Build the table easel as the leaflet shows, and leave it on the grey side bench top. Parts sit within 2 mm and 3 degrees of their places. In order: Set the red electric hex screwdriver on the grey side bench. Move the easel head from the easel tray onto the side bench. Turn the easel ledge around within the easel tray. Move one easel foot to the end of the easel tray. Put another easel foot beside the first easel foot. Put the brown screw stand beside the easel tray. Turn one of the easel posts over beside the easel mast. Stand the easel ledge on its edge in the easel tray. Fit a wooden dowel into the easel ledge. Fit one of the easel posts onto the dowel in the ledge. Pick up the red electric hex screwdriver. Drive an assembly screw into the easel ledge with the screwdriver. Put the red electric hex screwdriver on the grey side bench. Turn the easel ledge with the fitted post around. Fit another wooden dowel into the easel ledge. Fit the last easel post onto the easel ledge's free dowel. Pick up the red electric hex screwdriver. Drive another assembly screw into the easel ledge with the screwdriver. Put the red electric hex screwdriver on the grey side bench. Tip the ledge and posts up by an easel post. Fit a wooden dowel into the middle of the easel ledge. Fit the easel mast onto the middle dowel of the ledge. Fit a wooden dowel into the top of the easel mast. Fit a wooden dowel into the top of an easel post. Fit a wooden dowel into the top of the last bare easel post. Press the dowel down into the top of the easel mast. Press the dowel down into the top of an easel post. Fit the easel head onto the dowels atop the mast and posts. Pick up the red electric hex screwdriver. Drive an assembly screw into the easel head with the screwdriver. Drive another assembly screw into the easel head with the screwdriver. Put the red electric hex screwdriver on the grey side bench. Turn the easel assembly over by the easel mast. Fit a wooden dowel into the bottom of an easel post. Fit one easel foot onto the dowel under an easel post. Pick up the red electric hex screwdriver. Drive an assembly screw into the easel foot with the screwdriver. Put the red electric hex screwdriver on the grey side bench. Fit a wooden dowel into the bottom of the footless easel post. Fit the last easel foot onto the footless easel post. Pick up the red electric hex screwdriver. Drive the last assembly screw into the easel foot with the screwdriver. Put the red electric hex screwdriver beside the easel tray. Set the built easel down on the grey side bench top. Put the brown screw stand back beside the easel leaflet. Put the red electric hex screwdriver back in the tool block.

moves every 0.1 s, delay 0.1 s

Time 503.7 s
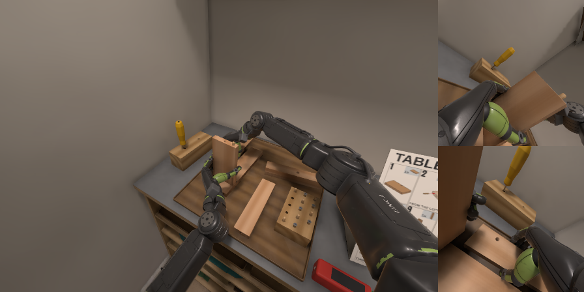C538 R509625392494600495416497555053t516513624i521581625m504581625r488581622l472579610e569575318 L505605362562498578578501438086t515505624i521396625m504412627r487407623l471404607e450629252 E487538

Rt504553479l500499500
hold
R498497500
R496490503
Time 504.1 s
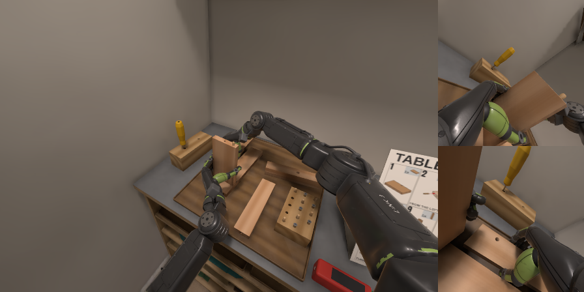C538 R509625392494600495416497555053t516513625i521581625m504581625r488581622l472579609e569575318 L505605362562498578578501438086t515505624i521396625m504412627r488407623l472404607e450629252 E487538

R495482505
R495478506
R497476507l500498500
R498474508
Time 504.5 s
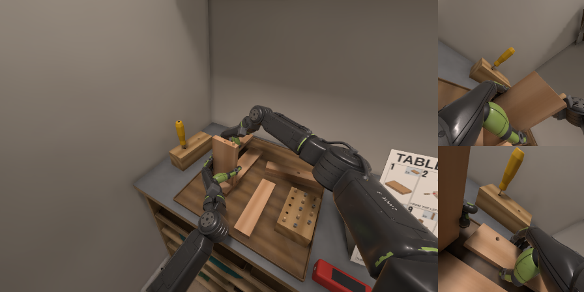C538 R507619395494600495416497555053t516513625i522581625m504581625r488581622l472578609e565571319 L505605361562498578578501438086t515505624i521397625m504412627r488407623l472404607e450629252 E487538

R499475508501500500500
R500479507l500498500
R500485504
R500489502
